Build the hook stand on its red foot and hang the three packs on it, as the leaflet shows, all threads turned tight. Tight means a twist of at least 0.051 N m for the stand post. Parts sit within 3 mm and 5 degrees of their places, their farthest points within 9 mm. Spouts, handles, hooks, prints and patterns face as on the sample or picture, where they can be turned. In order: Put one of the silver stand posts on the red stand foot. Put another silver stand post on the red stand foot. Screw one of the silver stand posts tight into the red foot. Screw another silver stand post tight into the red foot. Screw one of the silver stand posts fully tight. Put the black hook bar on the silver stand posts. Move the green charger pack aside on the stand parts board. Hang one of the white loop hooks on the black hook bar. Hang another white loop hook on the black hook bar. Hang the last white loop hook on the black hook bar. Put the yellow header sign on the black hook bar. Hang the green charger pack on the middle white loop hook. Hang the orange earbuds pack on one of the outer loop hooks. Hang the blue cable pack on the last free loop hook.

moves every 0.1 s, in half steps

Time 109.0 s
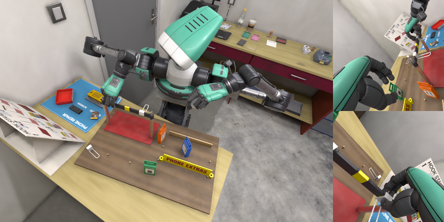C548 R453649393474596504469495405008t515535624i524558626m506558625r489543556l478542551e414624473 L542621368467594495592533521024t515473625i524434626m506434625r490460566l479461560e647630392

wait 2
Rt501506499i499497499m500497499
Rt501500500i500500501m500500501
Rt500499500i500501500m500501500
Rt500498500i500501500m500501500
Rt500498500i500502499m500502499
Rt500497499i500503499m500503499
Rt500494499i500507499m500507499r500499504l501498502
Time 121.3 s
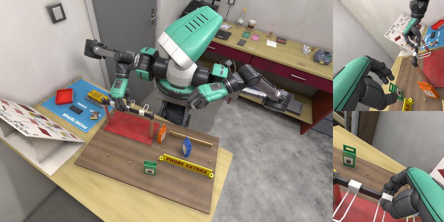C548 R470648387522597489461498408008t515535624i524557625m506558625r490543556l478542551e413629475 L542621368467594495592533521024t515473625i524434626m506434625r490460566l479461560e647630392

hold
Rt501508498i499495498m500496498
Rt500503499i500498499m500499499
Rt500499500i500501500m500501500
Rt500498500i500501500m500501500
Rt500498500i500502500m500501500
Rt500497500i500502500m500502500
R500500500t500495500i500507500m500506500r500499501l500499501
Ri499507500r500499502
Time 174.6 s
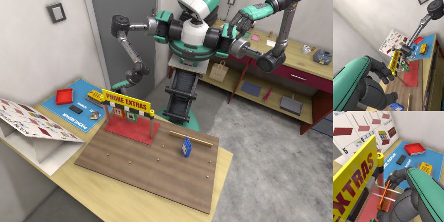C548 R455660402491584447405509530055t515512624i524582625m507582625r490540562l478539557e449603495 L580572422474596495594527522024t515473625i524434626m506434625r490460566l479461560e646606440

Rr500500502l501499503
R501496502r500500502l501499503 L500502498t500502500i500498500m500498500
R503482511r500500502e498486508 L497520485504492499500t500507500i500493500m500493500
R503464521r500500502 L493544469511484498500t500513500i500487500m500487500
R505454530r500500502l500500501 L485568451518474500500t500516500i500484500m500484500
R503452530502498500500 L479584441527464500500t500515500i500485500m500485500
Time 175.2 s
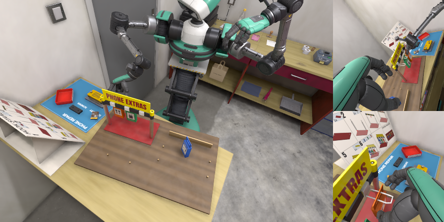C548 R456653407491584447405509529055t515512624i524582625m507582625r490540566l479539559e447600498 L577582415474597501590523536054t515487625i524418626m506418625r490460566l479461560e649611441

R497446528507484504500 L472590438530456503500
R488440526513468505500 L470592437532454506500
R478442522517454508500e476480558 L468590437533452510500
R472448514518446511500e478484556 L467590432532452512500
R469456509517444514500 L468588427530452513500
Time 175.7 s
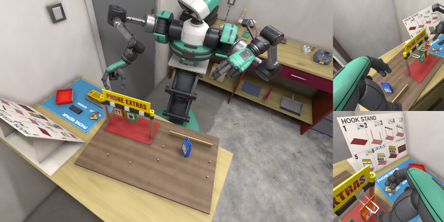C548 R452639412502590457400500495055t515512624i524582625m507582625r490540566l479539560e442596510 L569606398463592516565513575068t515494625i524412626m506412625r490460566l479461560e652622443

R469464507517444516500 L470586419527452517500
R472472506514442518500 L472584413524452520500
R474476504512442519500 L476582412522454522500
R474478506509442521500 L479588417519454523500
R471476508507444520500 L483594424519454525500e502538511
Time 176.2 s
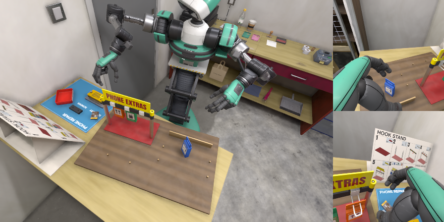C548 R445632414506595469417488446055t515512624i524582625m507582625r490540566l479539560e437598522 L562627377440579514528504596068t515494625i524412626m506412625r490460566l479461560e651631444

R467474510505444522500 L487602433516452527500e506540516
R464474512503442523500 L492606440513452530500e508542518
R463476516501442523500 L490610446511452531500e503552521
R463474518499442522500 L489610450507454531500
R462474520497444522500 L485602459504460526500
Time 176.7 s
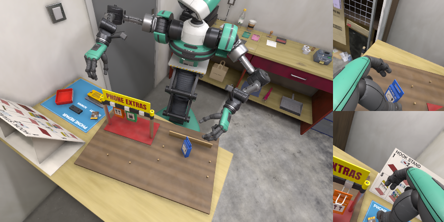C548 R436625417502596472458476413055t515512624i524582625m507582625r490540566l479539560e434603534 L559654362420560494489496599068t515494625i524412626m506412625r490460566l479461560e651644449

R460478521495444521500 L483590467503468521500
R459480523491448520500 L483564477501478515500
R460482521492454517500 L485542486500488508500
R467488517493464513500 L491518494
R477490511496476507500
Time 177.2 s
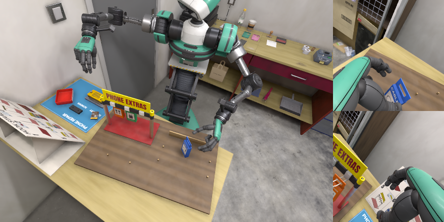C548 R427621422501594466499466406055t515512624i524582625m507582625r490540566l479539560e434607541 L555666357416552484477494597068t515494625i524412626m506412625r490460566l479461560e646653450

R488496505499488504500 L500500500500498500500
hold
hold
hold
L487510503498500500500
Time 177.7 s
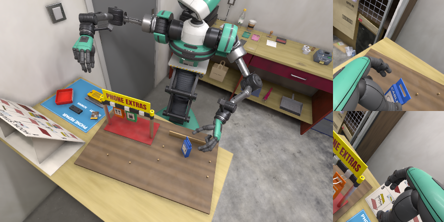C548 R426620422501594466502466406055t515512624i524582625m507582625r490540566l479539560e434608541 L555666357416552483476494597068t515494625i524412626m506412625r490460566l479461560e646653451

L474524504
L467536502499500498500
L467538498
L472534495
L479526495
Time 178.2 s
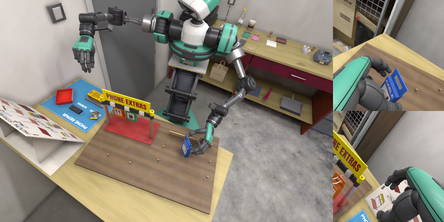C548 R426620422501594466502466406055t515512624i524582625m507582625r490540566l479539560e434608541 L547675357417552482476495597068t515494625i524412626m506412625r490460566l479461560e640658450

L488512497
L496504501
hold
Lt500499500i500501500m500503500
Lt500497500i500503500m500505500
Lm500505500
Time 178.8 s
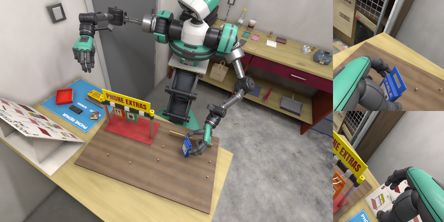C548 R426620422501594466502466406055t515512624i524582625m507582625r490540566l479539560e434608541 L546676357417552482476495597065t515493625i524413626m506414625r490460566l479461560e638659450

Lt500497500i500503500m500505500
Lt500497500i500504500m500505500
Lm500505500
Lt500497500i500504500m500505500
Lt500497500i500504500m500505500
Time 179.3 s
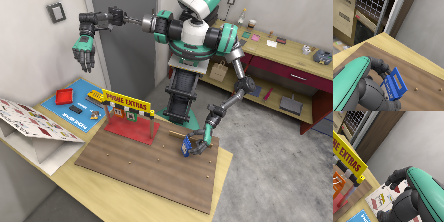C548 R426620422501594466502466406055t515512624i524582625m507582625r490540566l479539560e434608541 L546676357417552482476495597054t515489625i524418626m506422625r490460566l479461560e638659450

Lt500497500i500505500m500505500
Lt500501500i500505500m500501500
Li500506500
Li500507499m500499499
Li500504500
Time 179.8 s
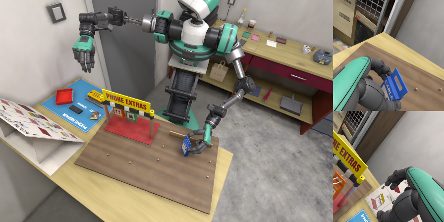C548 R426620422501594466502466406055t515512624i524582625m507582625r490540566l479539560e434608541 L546676357417552482476495597051t515490625i524426626m506424625r490460566l479461560e638659450

Lt500494499i499502499m500503499l500500499
Lt500489499i499503499m500505499r500500498l500500498
Lt501486499i499505499m500507499r500500497l501500497
Lt501488499i499507499m500505499r500500497
Lt501488499i499508499m500506499r500500497l501500497
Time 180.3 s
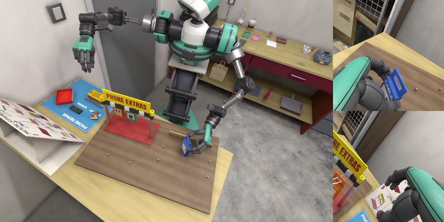C548 R426620422501594466502466406055t515512624i524582625m507582625r490540566l479539560e434608541 L546676357417552482476495597048t515488624i524426625m506425625r490460563l479461557e638659450

Lr500500497
Lr500500497l500500498
Lr500500497l500500498
L500496500
L500478502500498500500r500499497l500499498
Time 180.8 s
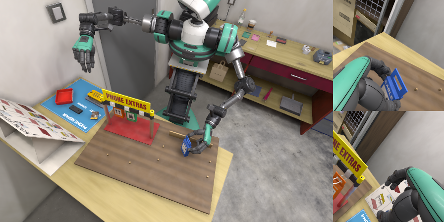C548 R426620422501594466502466406055t515512624i524582625m507582625r490540566l479539560e434608541 L546676357417552482476495597047t515488624i524426625m506426625r491460559l479461554e638659450

L494454507500496500500
L478436523500488500500
L458432545500478500500r499499499l500499499e474510496
L438442569500466500500e451524498
L424456585500458498500
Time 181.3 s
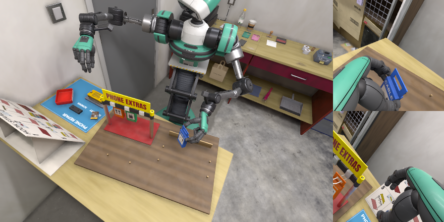C548 R426620422501594466502466406055t515512624i524582625m507582625r490540566l479539560e434608541 L539662365420552470462495592047t515488624i524426625m506426625r490458557l478459552e633661449

L415474595500452498500r500498499l500499499
L413488598500448498500
L411496598500446500500e357520511
L409496597500446500500e348502517
L407496597500450498500e344486524
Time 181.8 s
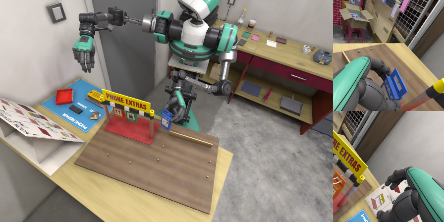C548 R426620422501594466502466406055t515512624i524582625m507582625r490540566l479539560e434608541 L518659387441552438425494566047t515488624i524426625m506426625r490457556l478458551e601667451

L403496594500454498500e353460520
L407498576499462498500e372438512
L417496552499470498500e392430511
L441498523500482500500e426442507
L463498499500490500500e456456502
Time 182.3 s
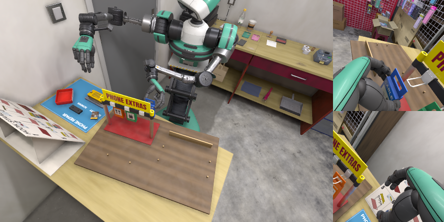C548 R426621422501594466502466406055t515512624i524582625m507582625r490540566l479539560e434608541 L497658402464552423408495540047t515488624i524426625m506426625r490457556l478458551e571654455

L485500492e482476498
L497500497
hold
hold
L503500488502502500500
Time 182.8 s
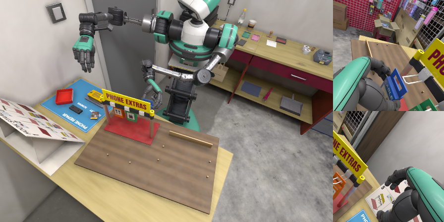C548 R426620422501594466502466406055t515512624i524582625m507582625r490540566l479539560e434608541 L495658401465552422408495538047t515488624i524426625m506426625r490457556l478458551e568651455

L503502478503502503500e509492488
L500502473503502503500e506484485
L498502475e501482488
L495502476e498484493
L493504476e495484495
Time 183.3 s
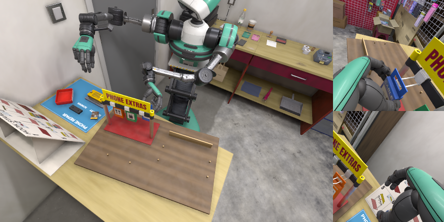C548 R426620422501594466502466406055t515512624i524582625m507582625r490540566l479539560e434608541 L495659395464553423408493539047t515488624i524426625m506426625r490457556l478458551e569647452

L491502477e493482494
L493504478e493482494
L493502478e493482496
L495502480e494484499
L497500489e496490499
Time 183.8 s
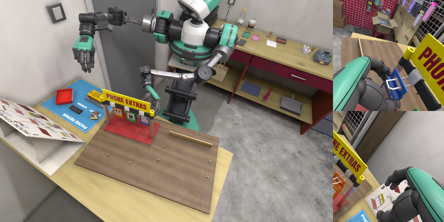C548 R426620422501594466502466406055t515512624i524582625m507582625r490540566l479539560e434608541 L493660389463553424408493539047t515488624i524426625m506426625r490457556l478458551e567643451

hold
Li500506499m499506498
hold
hold
L500500500
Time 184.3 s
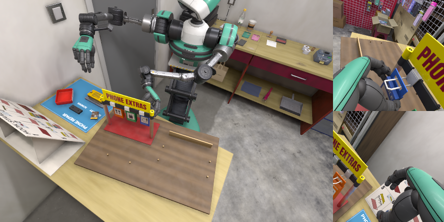C548 R426620422501594466502466406055t515512624i524582625m507582625r490540566l479539560e434608541 L493660388463553424408493539047t515488624i524426625m506426625r490457556l478458551e567642451

L498502501500498500500e496492499
L498502501
Lt501491499i500505499m500505499
L498500501t500497500i500502500m500502500
Lt500501500i500499500m500499500e496492499
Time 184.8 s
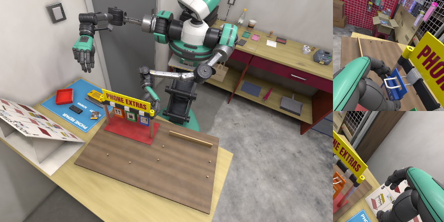C548 R426620422501594466502466406055t515512624i524582625m507582625r490540566l479539560e434608541 L492661388464553423408493538048t515489624i524426625m506426625r490457556l478458551e566641451

L498498501t500501500i500498500m500498500
Lt500501500i500498500m500498500
Lt500502500i500497500m500498500
Lt500503500m500497500
Lt500501500i500496500m500495500r500501502l500501501
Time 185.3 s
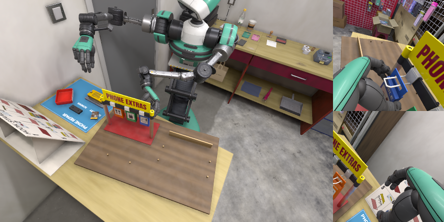C548 R426620422501594466502466406055t515512624i524582625m507582625r490540566l479539560e434608541 L492661388464553423408493538054t515492624i524423626m506423625r490457556l478458551e566640451

Lt500495500i499504500m501503500r500503510l501503509
Lt500494500r500503510
Lt500494500i500506500
Lt500499500i500501500
Lt500495500i500502500
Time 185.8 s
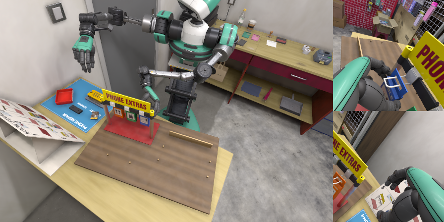C548 R426620422501594466502466406055t515512624i524582625m507582625r490540566l479539560e434608541 L492661388464553423408493538050t515489624i524425626m507424625r490460566l479461560e566640451

Lt501490499i499504499m499503499r500499498l500500498
Lt501486499i499506499m499505499r500500497l501500497
L500498500498500500500r500500497
Li500508499m500506499r500500497l501499497e501492496
L500498502r500500497
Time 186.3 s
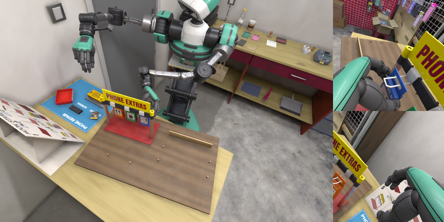C548 R426620422501594466502466406055t515512624i524582625m507582625r490540566l479539560e434608541 L492661388464553423408494539047t515487624i524425626m506425625r490460562l479461556e566640451

Lr500500497l500500498
Lr500500497l500500498
hold
Lr500499497l500499498
L502500500
L504500499500498500500e501494496
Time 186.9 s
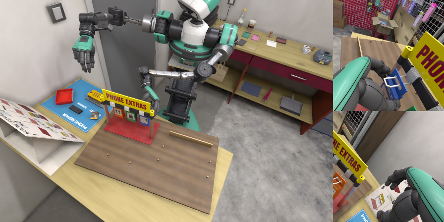C548 R426620422501594466502466406055t515512624i524582625m507582625r490540566l479539560e434608541 L492661389464553423408494539047t515488625i524426626m506425625r490459557l479460552e566639451

Lr499499499l500499499e501492496
Lt500490499i499505499m500504499r500499499
Lt500497500i500502500m500502500
L500498502t500501500i500499500m500499500r500501501l500501501
Lt500501500i500499500m500499500r500501501e499492498
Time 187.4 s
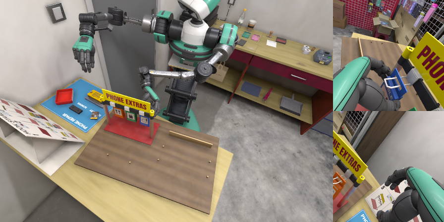C548 R426620422501594466502466406055t515512624i524582625m507582625r490540566l479539560e434608541 L492661388465553423408494538049t515489625i524425626m506424626r490459557l478459552e566638450

Lt500501500i500498500m500498500
Lt500502500i500497500m500497500
Lt501503500i500497500m500497500
L500500500t500502500i500496500m500496500r500500501l501500501
L501498502t500499500i500496500r500502503l500500502
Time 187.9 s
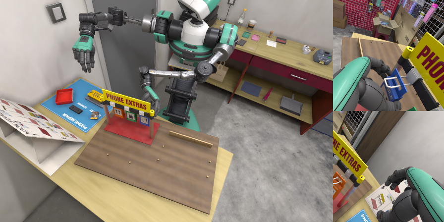C548 R426620422501594466502466406055t515512624i524582625m507582625r490540566l479539560e434608541 L492661388465553423408494538056t515492625i524421626m507420626r490459558l478460553e566637450

L507490514t500497500r500501506l501502503e509494490
L512480526l500501505e517486481
L517470533t500498500e519484480
L516460535t500502500i500497500m500496500r500500502e516480483
L512440528t500508500i500491500m500491500r500500502l501500502e511462482
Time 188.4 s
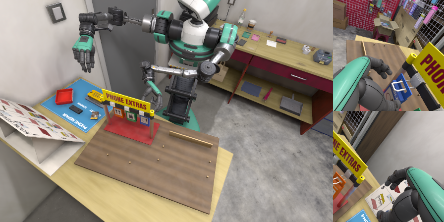C548 R426620422501594466502466406055t515512624i524582625m507582625r490540566l479539560e434608541 L495655395464553423408493538057t515489625i524417626m507418626r490460564l478461558e570634446

Re501496502 L506422518t500511500i500488500m500488500e504444484
L502418507r500499501e501432488
L501424502e500428492
L502444500e501444496
L500464500e498466500
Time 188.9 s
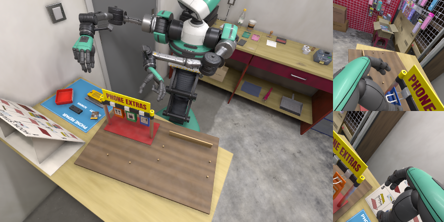C548 R426621422501594466502466406055t515512624i524582625m507582625r490540566l479539560e434607541 L496637397465553423408493538080t515500625i524405626m507406626r490460566l479461560e571619443

L500482500e500484500
hold
L500498500
hold
hold
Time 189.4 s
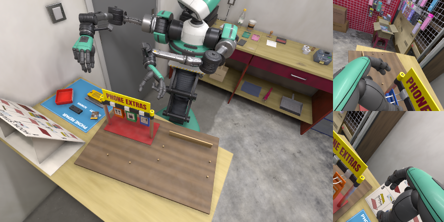C548 R426620422501594466502466406055t515512624i524582625m507582625r490540566l479539560e434607541 L496635397465553423408493538080t515500625i524405626m507406625r490460566l479461560e570617443

hold
hold
hold
hold
hold
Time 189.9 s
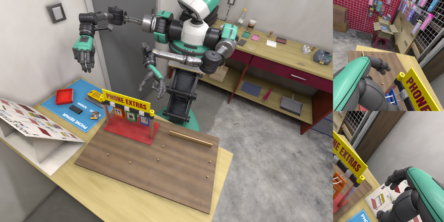C548 R426620422501594466502466406055t515512624i524582625m507582625r490540566l479539560e434607541 L496635397465553423408493538080t515500625i524405626m507406626r490460566l479461560e570617443

done
